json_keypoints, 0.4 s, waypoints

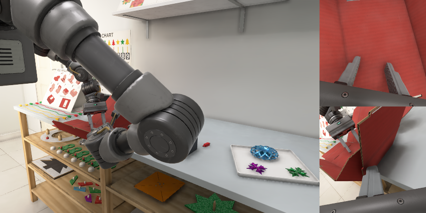R 402 -136 853, 72 61 -32, 59 -79 -17, 0. L 525 65 818, -24 -44 -86, -88 47 0, 50. Base. Camera -158 -708 1149, 83 51 -22, 52 -85 1
{"right": {"points": [315.4, -210.0, 890.8, 396.2, -128.4, 854.5, 408.1, -144.1, 851.1]}, "left": {"points": [553.4, 118.4, 921.9, 494.2, 81.7, 818.1, 556.1, 48.5, 818.2]}, "base": [0.0, 0.0, 0.000]}

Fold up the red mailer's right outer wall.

{"right": {"points": [360.1, -176.8, 925.0, 416.3, -84.7, 871.4, 431.9, -97.4, 869.8]}, "left": {"points": [553.1, 118.3, 916.1, 493.8, 82.3, 812.1, 555.6, 48.8, 812.2]}, "base": [-0.1, 0.0, 0.000]}
